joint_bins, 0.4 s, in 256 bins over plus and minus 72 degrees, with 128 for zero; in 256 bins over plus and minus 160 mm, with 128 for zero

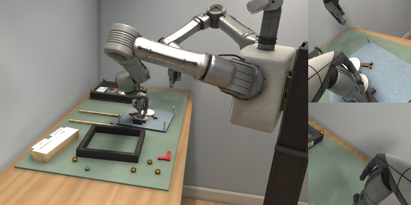R joints 103 59 -108 111 -100 92 -36, 539 -267 120, 0 0 -100, 27 -96 0, 21, tips 15 25 122, 17 77 124, 7 47 80, -11 44 71. L joints 98 46 -109 111 118 -22 -23, 548 23 37, -12 -1 -99, -8 100 0, 0, tips 18 -39 122, 19 -64 123, 7 -48 70, -11 -46 62. Torso joints 651. Base. Camera -131 1250 635, 42 -84 -35, -88 -47 6

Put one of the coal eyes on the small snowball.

128 128 128 128 128 128 128 52 128 128 128 128 128 128 128 128 128 128 128 128 128 128 128 128 128 128 128 0 128 128 128 128 128 128 128 128 128 128 128 128 128 128 128 128
